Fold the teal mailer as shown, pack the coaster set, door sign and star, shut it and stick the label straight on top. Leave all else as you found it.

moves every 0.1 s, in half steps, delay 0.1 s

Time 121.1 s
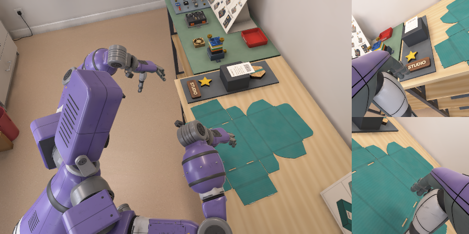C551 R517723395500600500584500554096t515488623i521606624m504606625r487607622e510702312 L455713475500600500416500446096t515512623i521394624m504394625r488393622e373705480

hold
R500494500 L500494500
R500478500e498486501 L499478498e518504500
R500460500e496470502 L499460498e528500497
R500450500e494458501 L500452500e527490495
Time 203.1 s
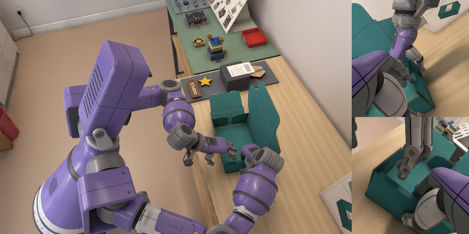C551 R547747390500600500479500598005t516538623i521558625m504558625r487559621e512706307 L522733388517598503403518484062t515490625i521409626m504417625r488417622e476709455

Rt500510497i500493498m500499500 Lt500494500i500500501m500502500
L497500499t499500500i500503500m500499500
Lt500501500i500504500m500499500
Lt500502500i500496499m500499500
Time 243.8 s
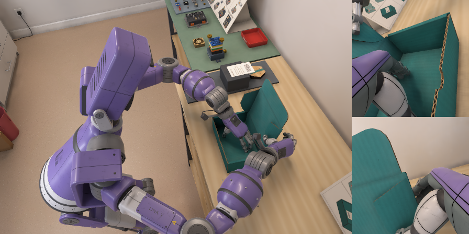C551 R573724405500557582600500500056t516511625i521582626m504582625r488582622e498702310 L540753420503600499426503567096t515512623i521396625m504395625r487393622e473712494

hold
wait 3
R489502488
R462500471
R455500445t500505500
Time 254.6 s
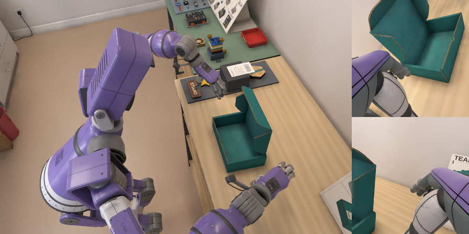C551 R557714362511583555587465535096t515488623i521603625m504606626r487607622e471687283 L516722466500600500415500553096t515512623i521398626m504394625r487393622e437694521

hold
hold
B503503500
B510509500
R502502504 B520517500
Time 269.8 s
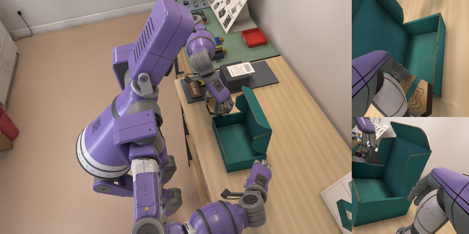C551 R546729370498589545553463576052t515513625i521580625m504580625r488581622e467692307 L522726445493598516425484564073t515494624i521405627m504408626r487407622e504686531

L529510405490486473500e555500412
L547516414492490481500e545512419
L563524423e534518432
L562544447e521530455
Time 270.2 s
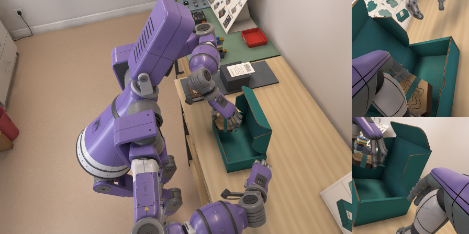C551 R546729370498589545553463576052t515513625i521580625m504580625r488581622e467692307 L529728428507599510419499559073t515494624i521405627m504408626r487407622e516685513

L551564464e513540468
L530586484e504554486
L514594497e498560496
L506572503500500500500e496544505
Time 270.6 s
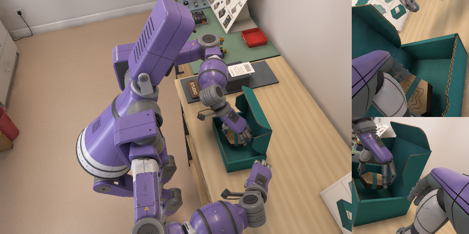C551 R546729370498589545553463576052t515513625i521580625m504580625r488581622e467692307 L539743419507599510419500559073t515494624i521405627m504408626r487407622e519693505

L502540504
R500500500 L501518502
L500510500t500488500i500501500m500506500
L501504502t500496500i500500501m500502500r500501500
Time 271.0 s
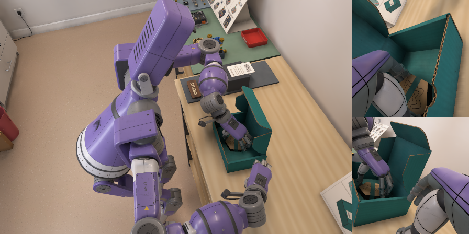C551 R546729370498589545553462576052t515513625i521580625m504580625r488581622e467692307 L539751419507599510419500559073t515494624i521405627m504408626r487407622e518700505

Lt500501500i500499500m500499500r500499500
Lt500501500i500498500m500499500r500498500
L500500500t500502500i500497499m500498500r500498500
Lt500502500i500497499m500498500r500497500
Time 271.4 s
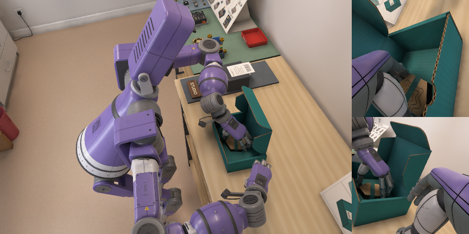C551 R546729370498589545553462576052t515513625i521580625m504580625r488581622e467692307 L540752419507599510419500559077t515496624i521403627m504406626r487406622e518700505

Lt500506500i500492497m500495500r500496500
Lt500510500i500487495r500496500
Lt500507500i500487495
Lt500502500i500493497
Li500497499
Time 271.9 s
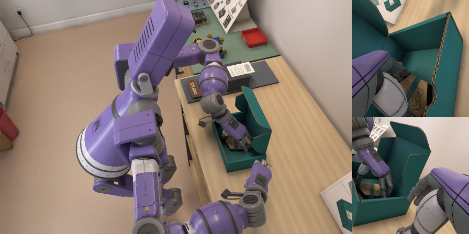C551 R546729370498589545553462576052t515513625i521580625m504580625r488581622e467692307 L540752419507599510419500559092t515506624i521396625m504402626r487401622e518700505

Li501499500
Li501500500
Li500502501
Li500503501
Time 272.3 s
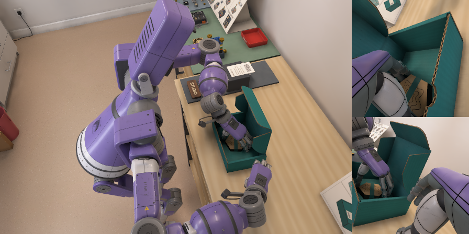C551 R546729370498589545553462576052t515513625i521580625m504580625r488581622e467692307 L540752419507599510419500559092t515505624i521396625m504401626r487401622e518700505

L500494500i500504501
L499458498i500504500
L496418500i500502500
L490398503i500498499e503436501
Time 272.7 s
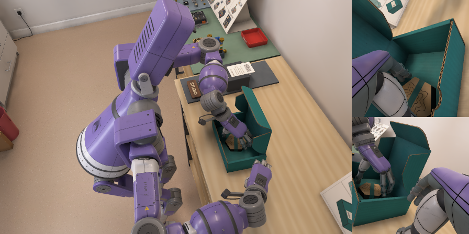C551 R546729370498589545553463576052t515513625i521580625m504580625r488581622e467692307 L540746419507599510419500559087t515505624i521404627m504401626r487401622e518699505

L481406510498502501500i500496498e497440511
L459432533492506506500i500496498e481466546
L439460555486512512500i500496498e464494578
L438480576491514516500i500496498e452504593
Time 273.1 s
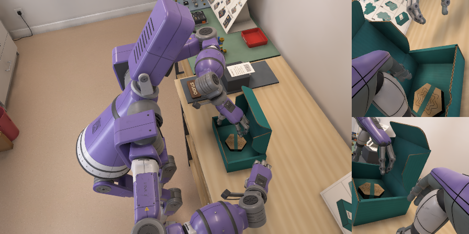C551 R546729369498589546553462576052t515513625i521580625m504580625r488581622e467692307 L533729424505600506421500561087t515505624i521405627m504401626r487401622e517688509

L451488587501516520500i500496498e446500590
L466492593511516521500i500496498e445494579
L476496596518518520500i500495498e445492568
L482498598520518521500e446490560
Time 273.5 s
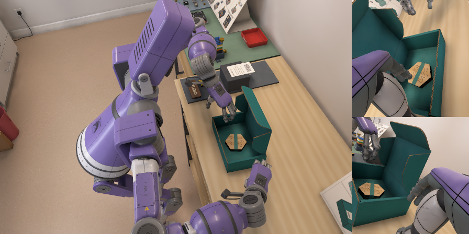C551 R546729370498589546553462576052t515513625i521580625m504580625r488581622e467693307 L523726442493599508429489570087t515505624i520406627m504401626r487401622e506687528

L483496600519518519500t500504500i501491498m500496500r500495500
L477498598512520514500t500509497i501487495m500490498r500490498
L469500600504524507500t500515494i500485494m500485495r500486495
L460500599493526499500t500515493i500482491m500488494r500485492
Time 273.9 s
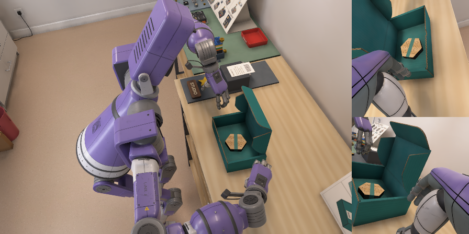C551 R546729370498589546553462576052t515513625i521580625m504580625r488581622e467692307 L519725461484597520440475576096t515509624i521399626m504397625r487396622e494687541

L453500595485528492500t499517491i500483489m500484490r500485491
L450502594482530492500t499512492i500483489m500490492r501491493
L449504595479530491500i500489491m500490493r500492494
L449504595479530491500t501503497i500494495
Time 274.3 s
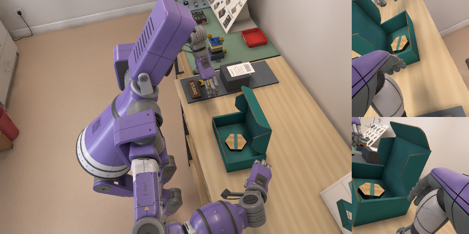C551 R546729370498589546553462576052t515513625i521580625m504580625r488581622e467692307 L509725483493599512459486590096t514530613i521378614m504378614r488377611e465691556

L451506592481528490500t501502498
L462526577485524492500
L472550558488518495500
L486574533495510498500
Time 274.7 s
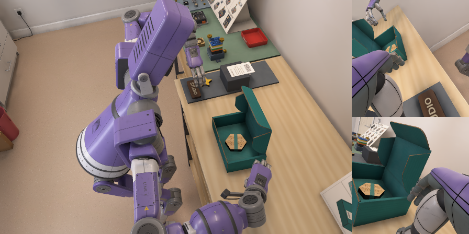C551 R546729370498589546553462576052t515513625i521580625m504580625r488581622e467692307 L500729500500600498476502597096t515533610i521374611m504373612r487373608e433688557

L498582513e494508501
L501554502
L500520500
hold
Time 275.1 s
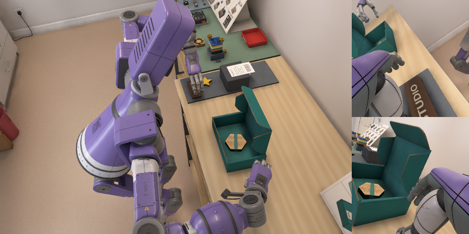C551 R546729370498589545553463576052t515513625i521580625m504580625r488581622e467692307 L499742503500600497478503598096t515533610i521374611m504373612r487373608e429688557

hold
L500516500
L500534500
L500540500
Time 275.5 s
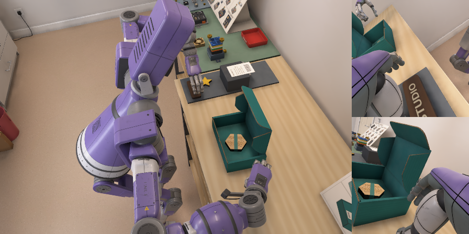C551 R546729370498589545553462576052t515513625i521580625m504580625r488581622e467692307 L498745503500600497478503598096t515533610i521374611m504373612r487373608e429688557

L500536500
L500526500
L500516500
hold
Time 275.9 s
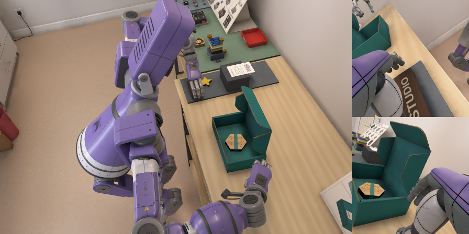C551 R546729370498589545553462576052t515513625i521580625m504580625r488581622e467692307 L498751503500600497478503598096t515533610i521374611m504373612r487373608e430689557

hold
Lt500497503i500504503m500503503r500503502
Lt500494504i500506505m500505504r500505504
Li500506504m500506504r500505504
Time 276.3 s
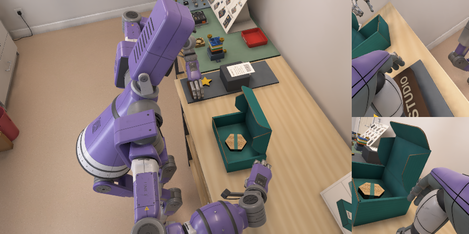C551 R546729370498589545553462576052t515513625i521580625m504580625r488581622e467692307 L498752503501600497478503598096t515531612i521376613m504375613r487375609e430689557

Li500506504m500506504r500505504
Li500506504m500505504r500505504
Lt500499501m500505504r500505504
Lt500498501i500505503m500505503r500505504
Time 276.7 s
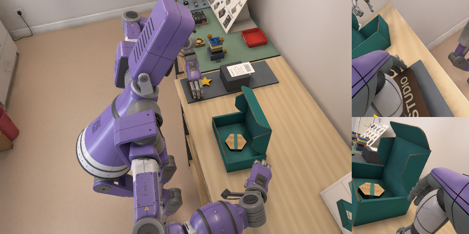C551 R546729370498589545553462576052t515513625i521580625m504580625r488581622e467692307 L498752503501600497478503598096t515526615i521384618m504382619r487381615e430689557

Lt500496503i501500500m500506504r500506504
Lt500495503i500499499m500505503r500507504
Lt500495503m500505503r500507503
Lt500496502i500499499m500506503r500507502
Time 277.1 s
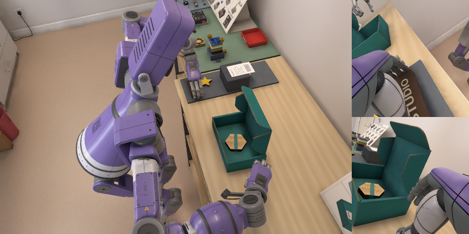C551 R546729370498589545553462576052t515513625i521580625m504580625r488581622e467692307 L498752503501600497478503598096t515522618i521385618m504388623r487389620e430689557

Lt500498501i500502501m500502500r500502501
Lt500492503i500506503m500503500
Lt499486505i500509504m500505500r500501500
Lt499486504m500506501r500503501
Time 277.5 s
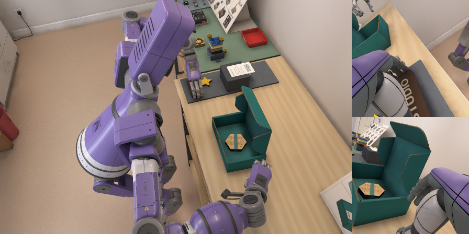C551 R546729370498589545553462576052t515513625i521580625m504580625r488581622e467692307 L498752503501600497478503598096t516520619i521388620m504389623r487391621e430689557

Lt499485504i500508503m500509502r501504501
Lt499484504m500510502
L500490500t499486503i500509503
L500474500
L502446499
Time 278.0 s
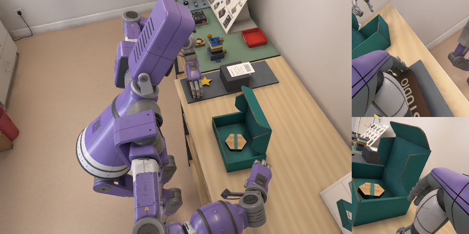C551 R546729370498589545553463576052t515513625i521580625m504580625r488581622e467692307 L498751503500600497478503598096t516518620i521388620m504388623r487391621e430689557

L499430498
L499448498t496488503r501505501
L500482500
hold
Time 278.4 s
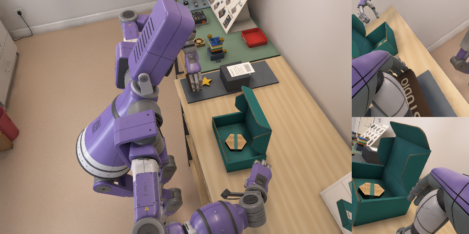C551 R546729370498589545553462576052t515513625i521580625m504580625r488581622e467692307 L498739503501600497478503598096t517518620i521388620m504388623r487391621e429688557

hold
L501458497
L504420491
L520430460509492504500
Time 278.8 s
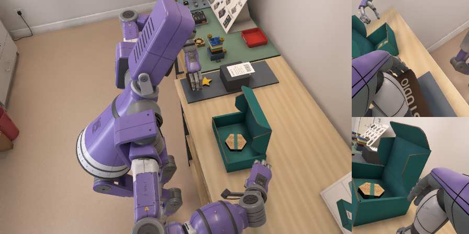C551 R546729370498589545553463576052t515513625i521580625m504580625r488581622e467692307 L499736503501600497478503598096t515518620i521388620m504389623r487391620e429688557

L536462427517484507500
L544484409520480508500
L545492401521478509500e662510489
L545496401521478509500e668500472
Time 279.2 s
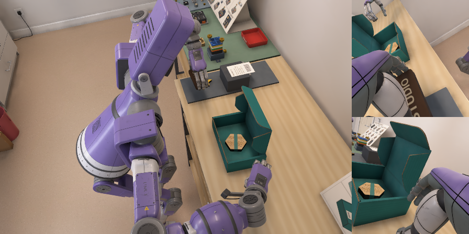C551 R546729370498589545553463576052t515513625i521580625m504580625r488581622e467692307 L504726491497600507470492595096t515518620i521388620m504389623r487391620e448691558

L545496401523478508500e671488450
L543498402520480508500
L540496400516480505500
L532500402503478496500t497488502m501511502
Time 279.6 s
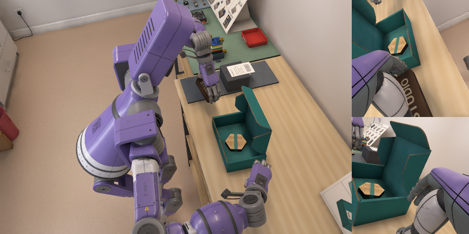C551 R546729370498589545553463576052t515513625i521580625m504580625r488581622e467693307 L514725470488597522457475586096t515518620i521388620m504389623r487391620e484689548

L524502401487478489500
L518504402475480484500
L516508406474480482500
L518510406474480480500e541514453
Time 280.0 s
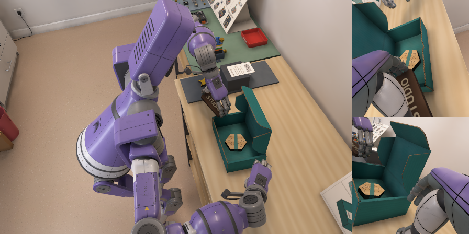C551 R546729370498589545553463576052t515513625i521580625m504580625r488581622e467693307 L520725449490598516442482580096t515518620i521388620m504388623r487391620e501688534

L524510405474480482500e543514448
L543514414482486487500t497490502i499510503
L560520425490494494500
L568532441
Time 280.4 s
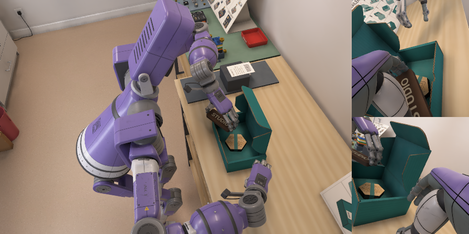C551 R546729370498589545553463576052t515513625i521580625m504580625r488581622e467693307 L526728429501600500431501572096t515518620i521388620m504388623r487391620e511691522

L565550456
L544576477
L518588495
L504572503m500511502r502506502e491540505
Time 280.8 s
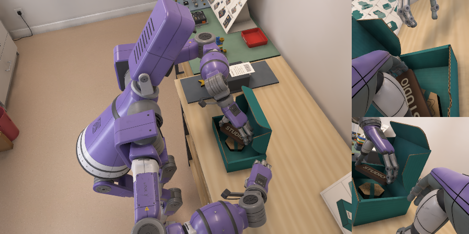C551 R546729370498589545553463576052t515513625i521580625m504580625r488581622e467693307 L538738419502600498431502572096t515518620i521388620m504388623r487391620e515698513

L502540504
L501518502
L500510500t498493502i499507503m500509502r501505501
L500504500t499498501i500502501m500503501r500502500
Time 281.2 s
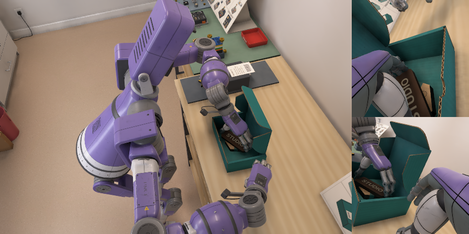C551 R546729370498589545553462576052t515513625i521580625m504580625r488581622e467692307 L539748419502600498431503572096t515518620i521388620m504388623r488391621e514704513

Lt500500499i500499500m500499500r500499500
Lt500501499i500499499m500498499r500498499
Lt500501498i500498498m500498498r500498499
Lt499502499i500498498m500498498r500497498
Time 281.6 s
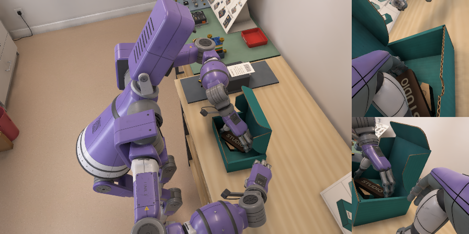C551 R546729370498589545553462576052t515513625i521580625m504580625r488581622e467692307 L539749419502600498431503572096t516520619i521387620m504387623r487390620e514705513

Lt500504497i500494495m500494495r500493495
Lt498506497i500493495m500493494r500493495
Lt498505497i500496497r500492495
Lt500503498i500499500
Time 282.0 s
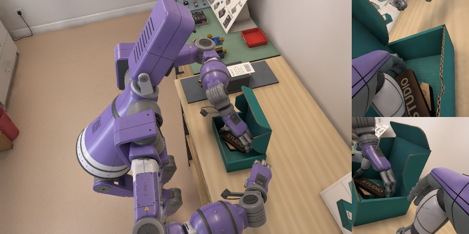C551 R546729370498589545553462576052t515513625i521580625m504580625r488581622e467692307 L539749419502600498431503572096t515524616i521381615m504381618r487383616e514705513

Lt501501499
hold
hold
L498456501
L492414502500498500500t500497502i500502502m500503502r500504502
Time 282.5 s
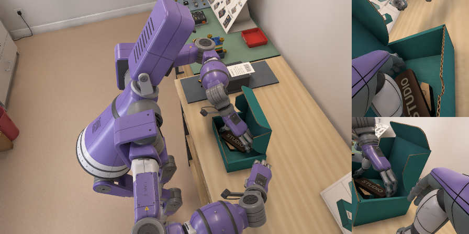C551 R546729370498589545553462576052t515513625i521580625m504580625r488581622e467692307 L539749419502600498431503572096t515527614i521380615m504379616r487379613e514705513

L477404508500496500500t500492505i500507505m500508506r500509506
L460418519501494502500t500488507i500512508m500512508r500513508e498442510
L439446539504490503500i500513507m500512507r500512506
L427474555505488504500t500494503i500513505m500513504r500513503
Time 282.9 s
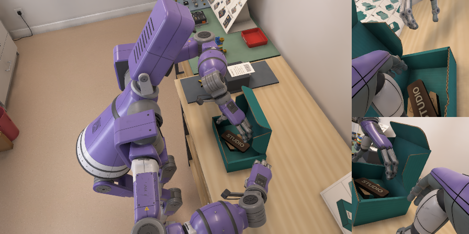C551 R546729370498589546553462576052t515513625i521580625m504580625r488581622e467692307 L536733420502600498429503571096t515522617i521384619m504384620r487385617e515694515

L432486572509494509500t500497502i500513503m500512502r500511501
L450490585515506515500t500495502i500508501m500511500r500512500
L468494597519514519500t500490502i500509500m500512500r500512500
L479496602521518523500t500489502i500505500m500510500r500506500
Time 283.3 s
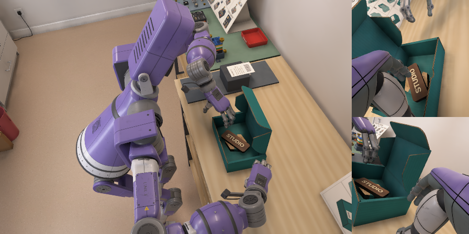C551 R546729370498589546553462576052t515513625i521580625m504580625r488581622e467692307 L521726436496600504426495568096t515513623i521403625m504402625r487403621e509689525

L485496603523518522500t500490501i500505500m500505500r500505500
L487496604519518519500t500489500i500505500m500503500r500502500e438488558
L490498605510514510500t500496501i500504500
L491498607498510501500t500500499
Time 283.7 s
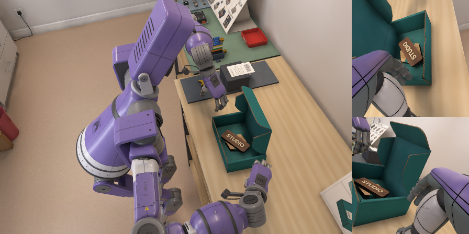C551 R546729370498589546553462576052t515513625i521580625m504580625r488581622e467692307 L517725458484597520438474574073t515499625i521410625m504411625r487411621e496687539

L492500608490506494500t500497500
L495502609486504491500t500494500i500503500m500501500
L496502608485504490500t500499500i500501500m499500500
L497502610486504487500t500498500i500501500m500501500
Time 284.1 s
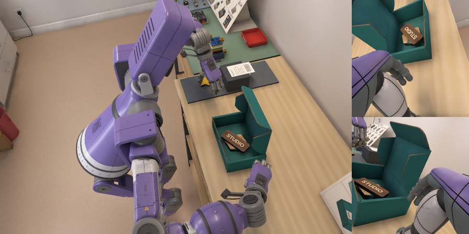C551 R546729370498589546553462576052t515513625i521580625m504580625r488581622e467693307 L515725478487598517441479578069t515496624i521412625m504412625r487411621e470691554

L497502610486504487500t500501500i500498500m500499500
L497506606485504490500
L498524590488502490500i500499500
L499546566492502493500
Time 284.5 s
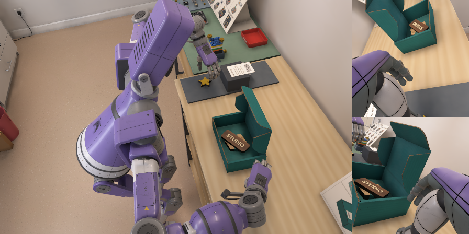C551 R546729370498589546553462576052t515513625i521580625m504580625r488581622e467693307 L515726503497600504442495581067t515495625i521412625m504412625r487411621e442690558

L499568537
L500576513
L501550502
hold
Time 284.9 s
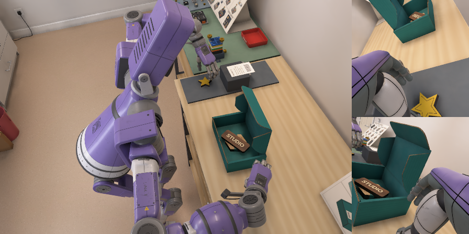C551 R546729370498589545553462576052t515513625i521580625m504580625r488581622e467693307 L515739512499600500443500582068t515495625i521412625m504412625r487411621e434689558

L499502498499500498500
hold
L500500500m500501500
L502502499
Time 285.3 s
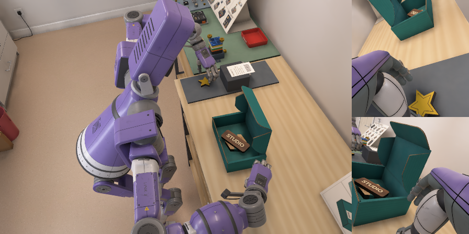C551 R546729370498589545553462576052t515513625i521580625m504580625r488581622e467693307 L515741512500600500443500582068t515495625i521412625m504412625r487411621e434689558

L501516497
L498532496t500499500
L499538498
L500536500
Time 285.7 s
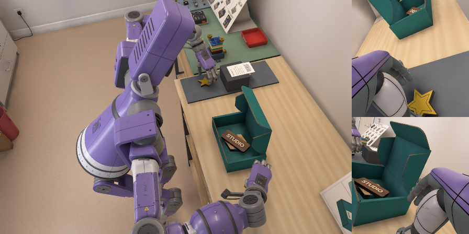C551 R546729370498589545553462576052t515513625i521580625m504580625r488581622e467693307 L515744512500600500443500582068t515495625i521412625m504412625r487411621e434690558

L500526500
L500516500
hold
L500502500
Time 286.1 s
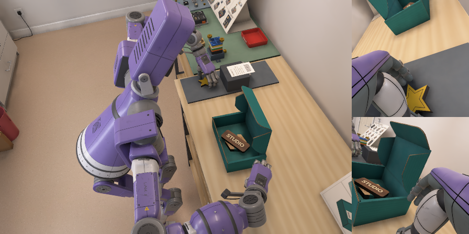C551 R546729370498589545553463576052t515513625i521580625m504580625r488581622e467693307 L515750511500600500443500582067t515494625i521412625m504412625r487411621e435690558

Lt500498500i500503500m500503500r500503500
Lt500496500i500505500m500505500r500505500
Li500505500m500505500r500505500
Lt500496500i500505500m500505500r500505500
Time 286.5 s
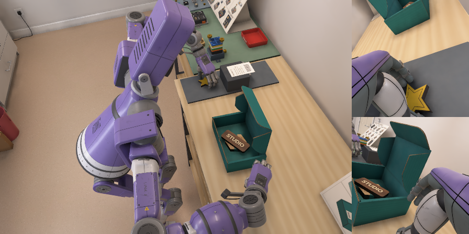C551 R546729370498589545553462576052t515513625i521580625m504580625r488581622e467693307 L515750511500600500443500582061t515492625i521416625m504416625r487415621e435690558

Lt500496500i500505500m500505500r500505500
Li500505500m500505500r500505500
Lt500496500i500505500m500505500r500505500
Lt500496500i500505500m500505500r500505500
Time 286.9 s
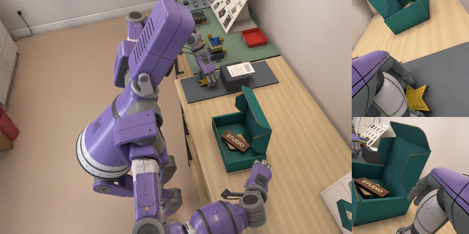C551 R546729370498589545553462576052t515513625i521580625m504580625r488581622e467693307 L515750511500600500443500582051t515488625i521422625m504422625r487421621e435690558

Lt500496500i500505500m500505500r500505500
Lt500496500i500505500m500505500r500505500
Lt500500499i500505500m500505500r500505500
Li500505500m500505500r500505500
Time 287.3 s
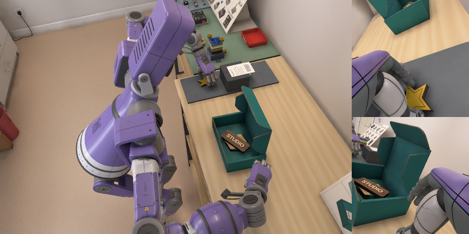C551 R546729370498589545553462576052t515513625i521580625m504580625r488581622e467693307 L515750511500600500443500582042t515485625i521427626m504428626r487427621e435690558

Li500506500m500506500r500504500
Li500506500m500506500r500504500
Lt500498500i500507499m500506499r500504500
Li500507499m500507499r500504500
